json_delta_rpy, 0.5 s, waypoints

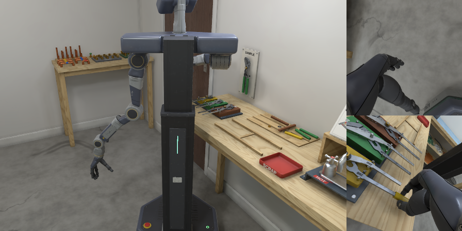R 361 -38 894, 0 1 -100, -88 -48 0, 4, tips 15 33 125, 16 58 125, 7 45 63, -10 43 56, -22 42 51. L 107 468 495, -9 -47 -88, -15 -87 48, 96, tips 15 12 123, 21 -106 124, 4 -106 125, -13 -107 122, -28 -104 102. Base. Camera -1468 -28 1612, 91 4 -41, 4 -100 0

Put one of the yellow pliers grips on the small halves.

{"right": {"position": {"x": 27.9, "y": -44.3, "z": -0.3}, "rotation": {"roll": 0.0, "pitch": 0.0, "yaw": 0.1}, "grip": 0.00, "thumb": {"thumb_x": 1.4, "thumb_y": 12.0, "thumb_z": -3.4}, "index": {"index_x": 1.8, "index_y": -12.0, "index_z": -4.4}, "middle": {"middle_x": 0.0, "middle_y": -0.8, "middle_z": 0.6}, "ring": {"ring_x": -0.1, "ring_y": 0.2, "ring_z": -0.2}, "little": {"little_x": 0.7, "little_y": -1.0, "little_z": 0.0}}, "left": {"position": {"x": 0.2, "y": -0.4, "z": 0.4}}, "base": {"forward": 0.1, "left": -0.2, "turn_left": 0.0}}
